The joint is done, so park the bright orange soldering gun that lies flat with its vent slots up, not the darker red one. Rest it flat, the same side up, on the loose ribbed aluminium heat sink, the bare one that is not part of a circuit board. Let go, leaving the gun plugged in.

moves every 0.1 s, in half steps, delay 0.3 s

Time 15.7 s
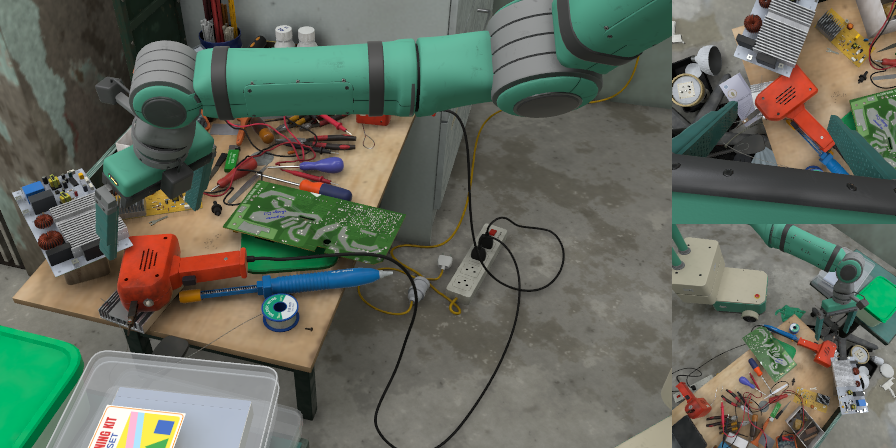C542 R435667432471592525568501573128e552593409

hold
hold
hold
hold
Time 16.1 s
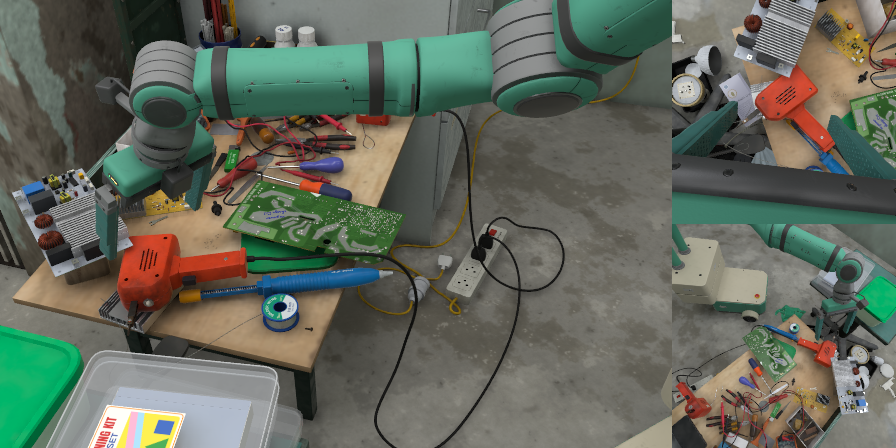C542 R435667432471592525568501573128e552593409

done
